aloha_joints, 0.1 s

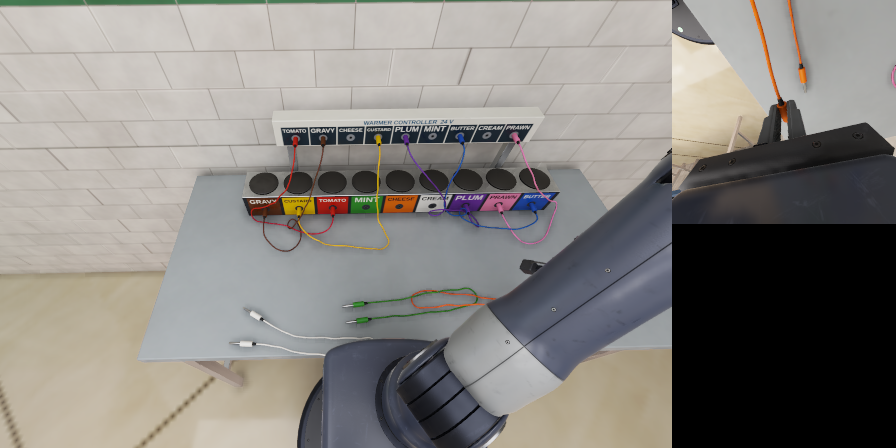R joints 55 40 107 -21 24 58, 267 -353 894, -1 -23 -97, 100 -8 0, 12. Torso joints 557. Base. Head 0 55. Camera 13 152 1572, 57 0 -82, 0 -100 0
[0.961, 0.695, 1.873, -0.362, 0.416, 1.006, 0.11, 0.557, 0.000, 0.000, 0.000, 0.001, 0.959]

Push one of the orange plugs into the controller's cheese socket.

[0.927, 0.523, 1.879, -0.274, 0.584, 0.936, 0.00, 0.557, 0.000, 0.000, 0.000, 0.002, 0.959]
